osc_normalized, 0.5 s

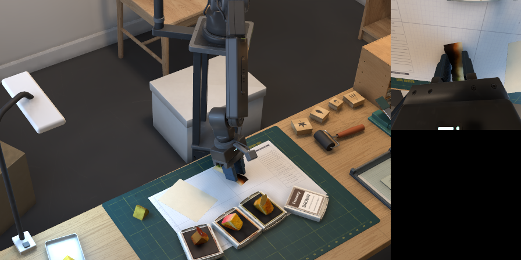R 498 125 781, 17 29 -94, 87 -49 0, 26. Camera 1789 246 2117, -73 -13 -67, -19 98 1

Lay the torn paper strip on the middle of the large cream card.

[0.006, -0.003, 0.062, 0.000, 0.000, 0.000, 0.41]
